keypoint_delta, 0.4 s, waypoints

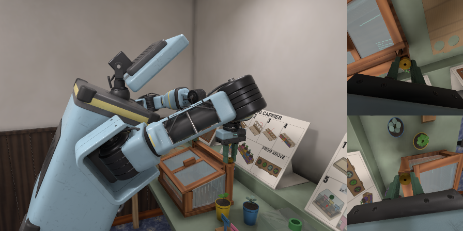R 219 381 892, 0 100 0, -91 0 -42, 27. L 111 380 1158, 0 100 0, 23 0 97, 27. Base. Camera 580, 0 22 97, 100 0 0

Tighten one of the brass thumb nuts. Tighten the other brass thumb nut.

R499501501509500515492500485 L501501501493500511507500489 B500500500
